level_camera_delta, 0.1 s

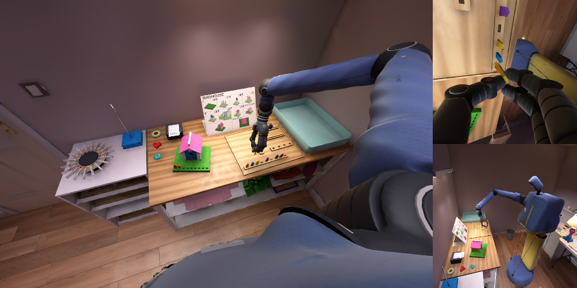R 232 752 583, -13 88 -45, 36 -38 -85, 0, tips 0 -10 175, 15 9 178, -15 5 176. Base. Head -22 50. Camera 906, 0 77 64, 100 0 0

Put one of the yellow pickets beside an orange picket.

R448498492502472497501t500505498i500493497m500499500 B500500500
